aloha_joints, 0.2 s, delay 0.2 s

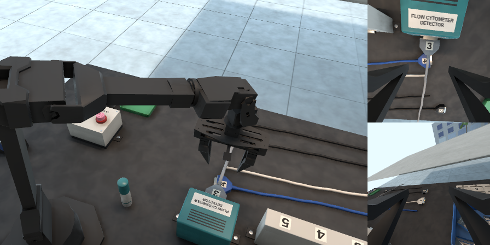R joints -83 -32 162 74 96 62, 262 -514 193, 92 37 -13, 34 -91 -24, 66. L joints 54 10 94 -1 76 53, 299 147 134, 0 1 -100, 2 100 1, 66. Camera -96 142 643, 68 18 -71, 29 -95 4
[0.939, 0.182, 1.640, -0.010, 1.329, 0.925, 1.00, -1.446, -0.553, 2.832, 1.300, 1.681, 1.075, 1.00]

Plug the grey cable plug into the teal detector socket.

[0.930, 0.182, 1.596, -0.010, 1.371, 0.919, 1.00, -1.446, -0.553, 2.832, 1.300, 1.681, 1.075, 1.00]
